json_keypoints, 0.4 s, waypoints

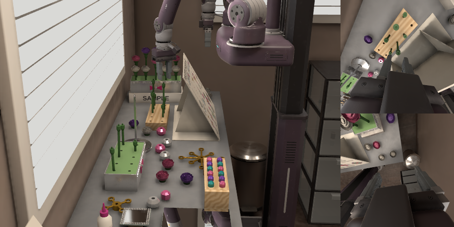R 174 -529 272, 0 0 -100, 0 -100 0, 94. L 368 -117 207, -1 0 -100, -87 -50 0, 31. Base. Camera 236 1750 741, 5 -93 -35, -100 -6 0
{"right": {"points": [173.9, -529.4, 392.1, 173.7, -472.1, 272.2, 173.7, -586.1, 272.0]}, "left": {"points": [368.8, -117.2, 327.4, 345.5, -129.6, 207.5, 390.1, -103.9, 207.3]}, "base": [0.0, 0.0, 0.000]}

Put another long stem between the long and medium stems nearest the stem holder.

{"right": {"points": [173.8, -529.5, 392.1, 173.6, -472.2, 272.2, 173.6, -586.2, 271.9]}, "left": {"points": [369.6, -121.4, 283.1, 346.5, -134.1, 163.2, 391.1, -108.4, 163.0]}}
